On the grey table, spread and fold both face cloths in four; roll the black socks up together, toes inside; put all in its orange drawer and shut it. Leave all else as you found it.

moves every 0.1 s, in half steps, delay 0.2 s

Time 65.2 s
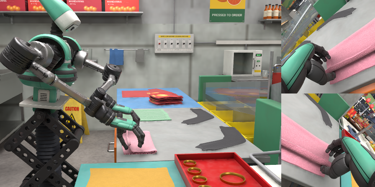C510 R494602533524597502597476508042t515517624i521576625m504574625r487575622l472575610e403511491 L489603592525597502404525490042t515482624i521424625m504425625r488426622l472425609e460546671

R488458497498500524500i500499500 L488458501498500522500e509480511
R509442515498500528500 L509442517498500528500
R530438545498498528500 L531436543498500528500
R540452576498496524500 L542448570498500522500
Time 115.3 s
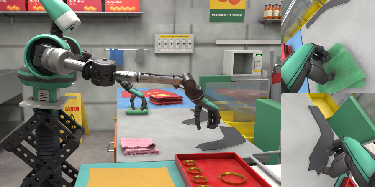C510 R570587549500600500589500546039t515520624i521574625m504574625r487574622l472576609e467529533 L497604706500600499400500500032t516473623i521428624m504425624r488428622l473426609e404526746

Lt499505503i500502500m500503500r500506500l500506500
Lt499508504i500500501m500502501l500505500
L500492500t499508503r500504500l500504500
L500472500t499507502i500499501r500503500
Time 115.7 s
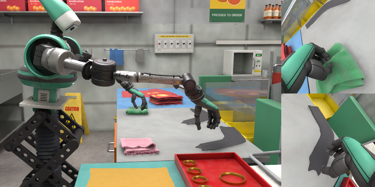C510 R570587549500600500589500546039t515520624i521574625m504574625r487574622l472576609e467529533 L497604706500600499400500500010t516459620i521436624m504431624r488433622l473431609e404526746

L506452495t499505502r500503500l500503500
L524438478500496500500t500504501
L543438461500494500500t500503501i500499500
L558448449500494500500t500509501i500495501m500498501r500492500l500492500
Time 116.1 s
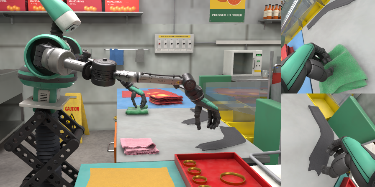C510 R570587549500600500589500546039t515520624i521574625m504574625r487574622l472576609e467529533 L498597705500600499400500499018t515467623i521435625m504432625r488437622l473435609e404525746

L565460445502494500500t500512501i500490501m500493501r500490500l500489500
L546474460502494498500r500490500l500489500
L519488484i500495500r500494500
hold
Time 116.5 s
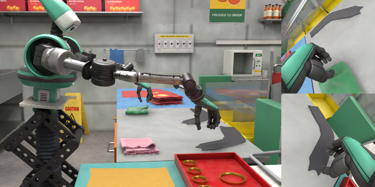C510 R570587549500600500589500546039t515520624i521574625m504574625r487574622l472576609e467529533 L510587695499600500400499495033t515477624i521429626m504428626r488430622l473427609e417530742

Lt500501500
hold
hold
L500500504500516500500t500505500i500496500m500496500r500495500l500495500
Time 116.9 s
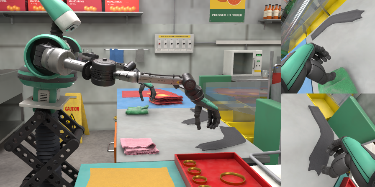C510 R570587549500600500589500546039t515520624i521574625m504574625r487574622l472576609e467529533 L511586694500600500400500493040t515480624i521426625m504425626r488426622l473424609e417530742

L499500510500532500500t500510500i500490500m500491500r500490500l500493500
L497500516498548500500t500514500i500487500m500487500r500486500l501489500
L497498518498558498500i500490500r500490500
L498498520498562496500t500506500
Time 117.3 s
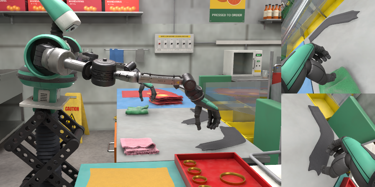C510 R570587549500600500589500546039t515520624i521574625m504574625r487574622l472576609e467529533 L511587695500600500400500509052t515487624i521419626m504419626r488419622l473418610e415529743

L498498520498564498500l499497499
L498500520498564498500
L499500518498564498500
L499500518498564498500
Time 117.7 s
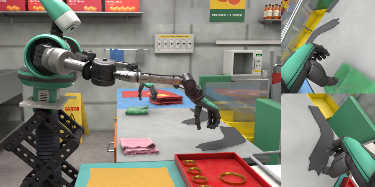C510 R570587549500600500589500546039t515520624i521574625m504574625r487574622l472576609e467529533 L510586699501600499414501551068t515495624i521412626m504412626r488411622l473411609e413528744

L499500516498564498500
L499502516498564498500
L499504516500566498500
L499508516500566498500e552512474
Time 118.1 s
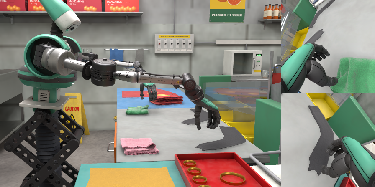C510 R570587549500600500589500546039t515520624i521574625m504574625r487574622l472576609e467529533 L510587703501600497446503584068t515495624i521412626m504412626r488411622l473411609e419531741

L499512514498562498500e555510470
L499520510498556500500e553512466
L500528504498548500500
L500528502500536500500
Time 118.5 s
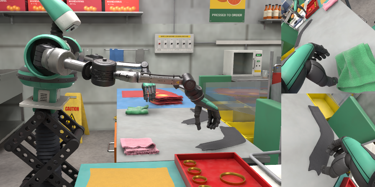C510 R570587549500600500589500546039t515520624i521574625m504574625r487574622l472576609e467529533 L510588706501600496484504599068t515495624i521412626m504412626r488411622l473411609e427533737

L500520500500524500500
L500508500500514500500
hold
hold
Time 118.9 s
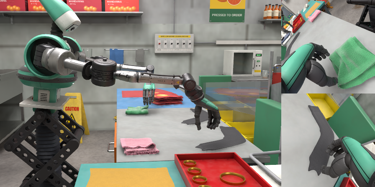C510 R570587549500600500589500546039t515520624i521574625m504574625r487574622l472576609e467529533 L510594706499600494512506599068t515495624i521412626m504412626r488411622l473411609e435536731

hold
L496514500502498500500
L492538499504498500500
L490550501
L492544501502500500500
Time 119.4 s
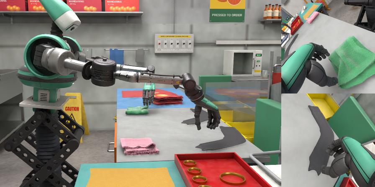C510 R570587549500600500589500546039t515520624i521574625m504574625r487574622l472576609e467529533 L510595706499600495514505599068t515495624i521412626m504412626r488411622l473411609e436536730

L496528500502500498500
L498514500
L498508500
hold
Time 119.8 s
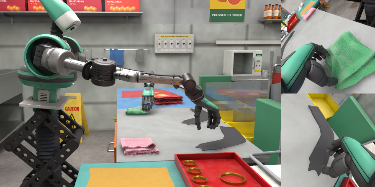C510 R570587549500600500589500546039t515520624i521574625m504574625r487574622l472576609e467529533 L508604706500600497514503599068t515495624i521412626m504411626r488411622l473411609e435539730

hold
L500502502
Li500499500m500501500
L500504504t500506500i500492500m500494500r500494500l500493497
L500504506500498500500t500514499i500485499m500487499r500488500l500490496
L499504508500496502500t501517499i500484499m501484499
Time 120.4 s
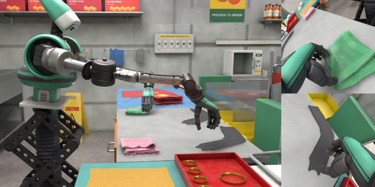C510 R570587549500600500589500546039t515520624i521574625m504574625r487574622l472576609e467529533 L508604706500600497513503599068t515495624i521412626m504411626r488411622l473411609e435539730

L499504508500496502500t501517498i500487498m501485499r500493500l499493497
L499502508500496500500t501511497i500493498m501490499l499495498
L499502508500496500500
L499502508500496500500t500494502r500501500l500499500
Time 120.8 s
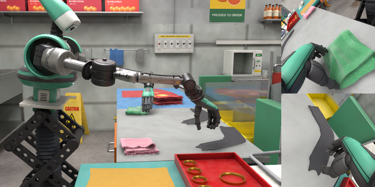C510 R570587549500600500589500546039t515520624i521574625m504574625r487574622l472576609e467529533 L508605708499600497511503599096t515510623i521395624m504397625r488400622l473402606e435540730

L501502506500496500500t500484504i500504501m499505501r500502500l500501501
L501502506t500478505i500508503m499509502
L500502504t500480503i500509503m499509502
Lt500489501i500505501r500501500
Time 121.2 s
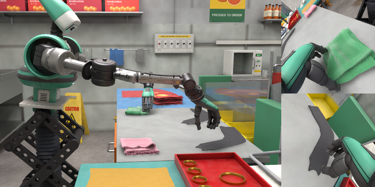C510 R570587549500600500589500546039t515520624i521574625m504574625r487574622l472576609e467529533 L508605709500600496508504600095t515505625i521397625m504394624r488400622l472401605e434540730

Lt500497500i500502501
Lt500504499i500499500m500501500r500502500l500501500
Lt500505499l500501501
Lt500505499
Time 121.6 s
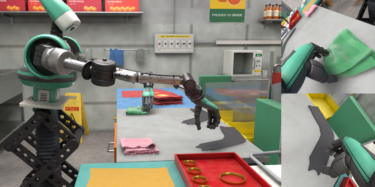C510 R570587549500600500589500546039t515520624i521574625m504574625r487574622l472576609e467529533 L508605709500600496508504600076t515491627i521402627m504400626r488401622l472401605e434540730

Lt500504499i500499500r500501500l500501501
Lt500504499i500498499
Lt500504499r500501500
Lm500502500r500502500l500501501
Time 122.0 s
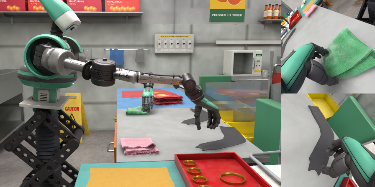C510 R570587549500600500589500546039t515520624i521574625m504574625r487574622l472576609e467529533 L508605710500600496508504600083t515497625i521400626m504399625r488403622l472402606e434540730

L500502500502500500500t500501500
L500500500500500500500
L500488502r500501500
L498470502502500500500
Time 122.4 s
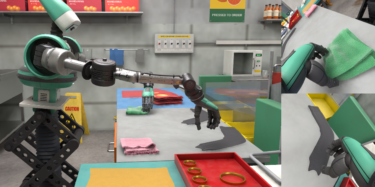C510 R570587549500600500589500546039t515520624i521574625m504574625r487574622l472576609e467529533 L508605710500600496508504600086t515500625i521399625m504399625r488404622l472404606e434540730

L504450500504496500500t500501500
L512436497504488500500
L525436492502476500500t500507499m500498500r500494500l500495498
L537446487502462500500r500493500
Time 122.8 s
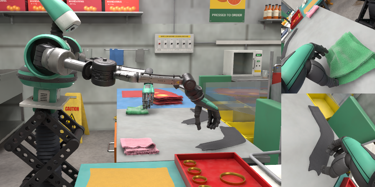C510 R570587549499600500589500546039t515520624i521574625m504574625r487574622l472576609e467529533 L509598710500600497506503600086t515501625i521399625m504401625r488405622l472404606e433538732

L543458486504458500500
L539466485504460500500t500502500
L531472487502468500500
L523480490502476500500
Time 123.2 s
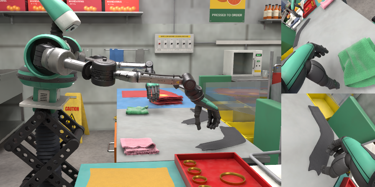C510 R570587549500600500589500546039t515520624i521574625m504574625r487574622l472576609e467529533 L518586707500600500477500597093t515507624i521399625m504399625r488398622l472399604e433534733

L512488495500486500500
L506494499
hold
hold
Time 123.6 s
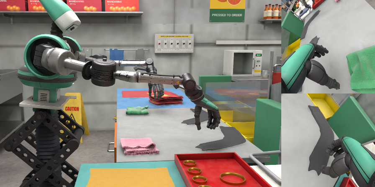C510 R570587549500600500589500546039t515520624i521574625m504574625r487574622l472576609e467529533 L521583706499600500465499594094t515507624i521399625m504399625r488398622l472399604e433533733

L500500496500498500500t500499500l500498499
L514502479502484500500t500493500i500506500m500506500r500505500l500503501e502494500
L530502458502468500500t500488500i500512500m500512500r500511500l500507504e506494497
L548502436500454500500t500488500i500511500m500512500r500511500e515498489
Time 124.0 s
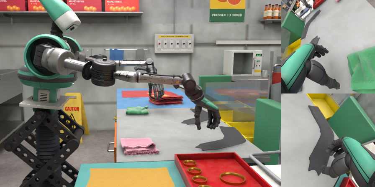C510 R570587549500600500589500546039t515520624i521574625m504574625r487574622l472576609e467529533 L522584704499600501461499592090t515505624i521400626m504400625r488399622l472399604e434533733

L557506420500442500500t500489500i500511500m500512500r500511500l500505502
L561506413500436498500t500488500i500511500m500512500r500511500l501507503
L563504413500436498500t500487500i500511500m500512500r500511500l501512502
L563502413500436498500t500489500i500511500m500511500r500512500l500516501
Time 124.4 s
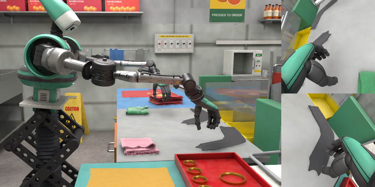C510 R570587549499600500589500546039t515520624i521574625m504574625r487574622l472576609e467529533 L533585689499600501429498570060t515491625i521416626m504416625r488414622l472407608e439533730

L563502413500434498500t500492499i500504499m500502499r500507500l500511500
L563504413502434498500t500502500i500502500m500502500r500501500l500498500
L565506413502434498500t500502500i500501500r500502500l500499500
L565504415502434498500t501488498i500508499m500505499l500503500
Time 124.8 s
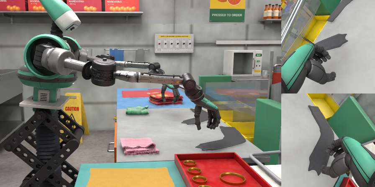C510 R570587549500600500589500546039t515520624i521574625m504574625r487574622l472576609e467529533 L547586671499600500405499531041t515480624i521425625m504424625r488424622l472421609e450532718

L563504417502436498500t500499500i500502500m500502500l500501500e562490379
L556504424502442498500t500492499i500504500m500503500l500503500e551486370
L548502436502450498500t499505501i500497501m500499501
L536500453502462498500
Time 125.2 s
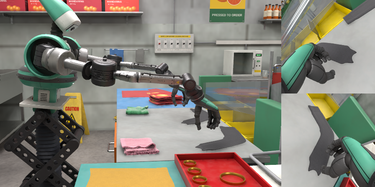C510 R570587549499600500589501546039t515520624i521574625m504574625r487574622l472576609e467529533 L560587654499600500401499486034t515477624i521428625m504427625r488426622l472421610e462531694

L525502466502474498500m500499500
L513500483502486500500
L502500494500494500500
hold
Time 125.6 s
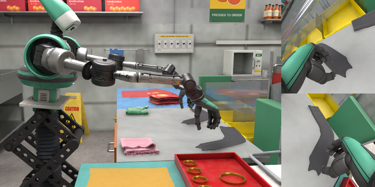C510 R570587549500600500589500546039t515520624i521574625m504574625r487574622l472576609e467529533 L566587646499600500406499467038t515479624i521427626m504427625r488426622l472424609e465529673

hold
hold
L500500500
R500506500e500518502 L500506498e500516500
